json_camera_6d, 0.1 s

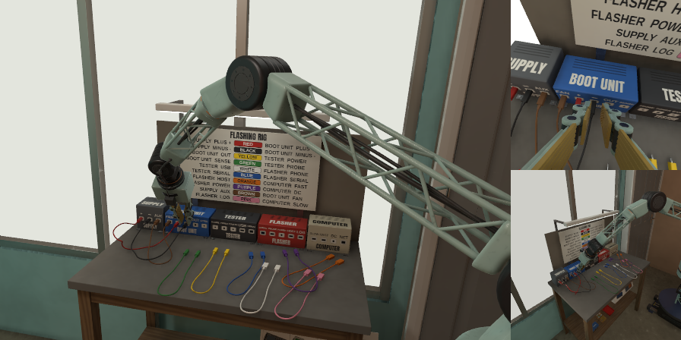R -270 182 1468, 4 63 77, 99 9 -13, 21. Camera 694, 4 -96 -28
{"arm": {"position": [-0.270, 0.182, 1.468], "rotation": [0.148, -0.770, 0.620, 0.988, 0.088, -0.127], "gripper": 0.021}}

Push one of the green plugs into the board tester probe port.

{"arm": {"position": [-0.251, 0.191, 1.429], "rotation": [0.149, -0.767, 0.624, 0.987, 0.079, -0.139], "gripper": 0.021}}
